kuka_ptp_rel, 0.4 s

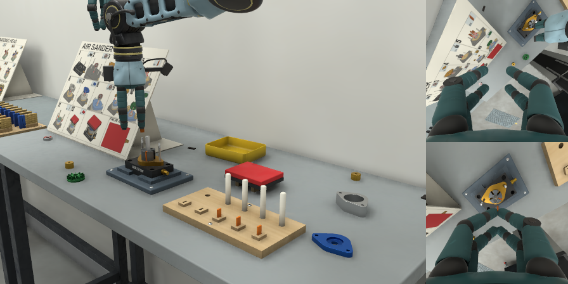R joints 65 15 -102 107 -119 80 41, 308 16 1012, 0 -1 -100, -57 -82 1, 0, tips 19 -6 131, 19 8 130, -19 6 131, -19 -5 131. L joints 103 60 -101 129 -85 86 -72, 372 192 1212, 0 0 -100, -76 -65 0, 28, tips 18 22 131, 19 -22 131, -19 -22 131, -19 22 131. Torso joints 932. Base. Camera -238 -785 1258, 67 68 -29, 71 -70 -1

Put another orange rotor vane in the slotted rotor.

R: PTP_REL {A1 -0.76, A2 -0.49, A3 -0.33, A4 -1.39, A5 -0.55, A6 -0.64, A7 0.24}
L: PTP_REL {A1 -0.03, A2 0.13, A3 -0.02, A4 -0.05, A5 -0.02, A6 -0.03, A7 -0.18}
L: GRIP(28.4)
